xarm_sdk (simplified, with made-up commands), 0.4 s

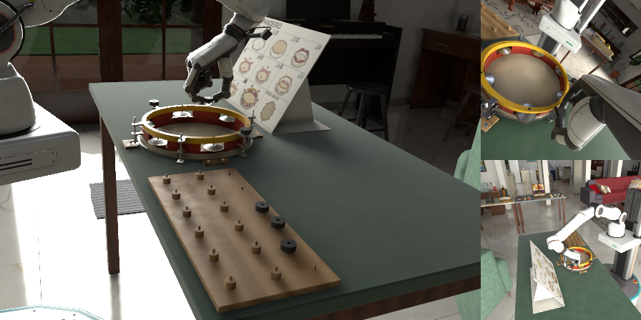R 640 106 56, 0 0 -100, -98 22 0, 10, tips 24 44 154, 25 87 157, 9 64 89, -15 60 80, -31 60 72. Base. Camera -146 -936 426, 61 69 -38, 76 -64 6
arm.set_servo_cartesian([640.2, 106.0, 55.8, 179.9, 0.2, -102.7])
arm.set_gripper_position(64)
arm.move_thumb(24.1, 44.0, 154.4)
arm.move_index(24.9, 87.4, 157.0)
arm.move_middle(8.9, 63.7, 88.9)
arm.move_ring(-14.5, 60.3, 79.8)
arm.move_little(-31.2, 59.8, 72.4)
base.move(0.0, 0.0, 0.0)

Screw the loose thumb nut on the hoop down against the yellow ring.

arm.set_servo_cartesian([637.6, 105.1, 55.2, 179.7, 0.1, -62.5])
arm.set_gripper_position(94)
arm.move_thumb(24.0, 40.5, 153.4)
arm.move_index(24.9, 90.0, 156.0)
arm.move_middle(8.9, 63.7, 88.8)
arm.move_ring(-14.8, 60.7, 79.3)
arm.move_little(-30.7, 59.7, 72.4)
base.move(0.0, -0.1, 0.0)
